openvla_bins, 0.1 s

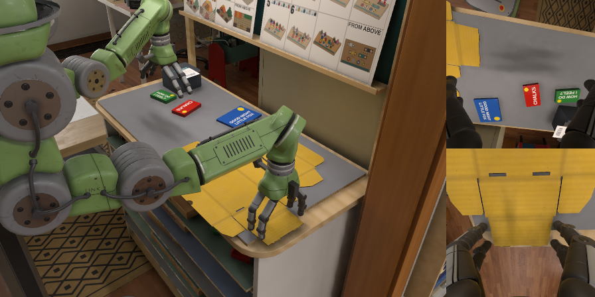R 128 167 959, 2 83 56, 80 -35 49, 110, tips 18 -63 147, 18 63 147, -18 63 147, -18 -63 147. L -187 -198 1298, 2 83 56, -69 -39 61, 126, tips 18 101 127, 18 -102 129, -18 -102 129, -18 102 129. Base. Camera 718, -2 -83 -56

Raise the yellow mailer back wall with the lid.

128 131 130 128 128 128 225 128 128 128 128 128 128 128 128 128 128 128 128 128 128 128 128 128 128 255 128 128 128 128 128 128 128 128 128 128 128 128 128 128 128
